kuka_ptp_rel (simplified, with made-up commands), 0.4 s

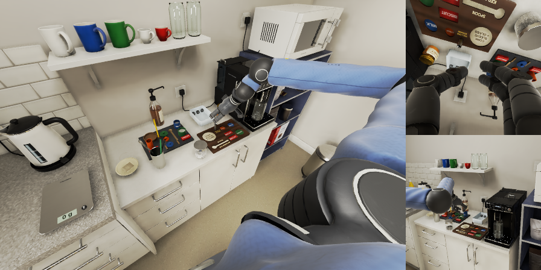R joints 97 88 -100 128 -59 -22 22, 662 -527 211, 57 1 -82, -17 98 -10, 21, tips 0 -22 175, 15 22 177, -15 22 177. Torso joints 725. Base. Head -34 44. Camera 121 -56 745, 60 -41 -69, -57 -82 0

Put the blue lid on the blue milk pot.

PTP_REL {A1 -0.27, A2 -14.32, A3 -1.15, A4 -5.83, A5 -8.38, A6 4.14, A7 7.37}
GRIP(27.4)
SET_thumb({thumb_x 0.0, thumb_y -1.1, thumb_z 0.0})
SET_torso({t1 1.1})
